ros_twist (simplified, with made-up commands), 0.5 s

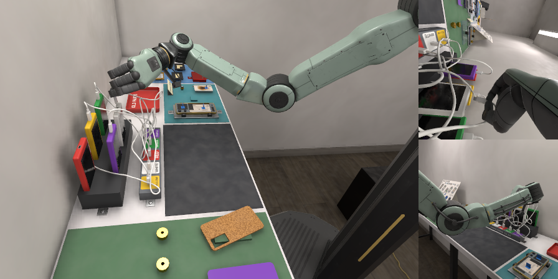R 659 515 209, 53 75 -41, -71 65 28, 0, tips 22 48 128, 25 61 130, 8 54 76, -14 51 68. Base. Camera 108 832 532, 44 -66 -61, -79 -61 9

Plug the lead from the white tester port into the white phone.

twist: {linear: {x: 0.001, y: 0.001, z: -0.008}, angular: {x: 0.00, y: 0.00, z: 0.00}}
gripper: {position: 0.000}
thumb: {thumb_x: 0.000, thumb_y: 0.000, thumb_z: 0.000}
index: {index_x: 0.000, index_y: 0.000, index_z: 0.000}
middle: {middle_x: 0.000, middle_y: 0.000, middle_z: 0.000}
ring: {ring_x: 0.000, ring_y: 0.000, ring_z: 0.000}
cmd_vel: {linear: {x: 0.000, y: 0.000}, angular: {z: 0.000}}
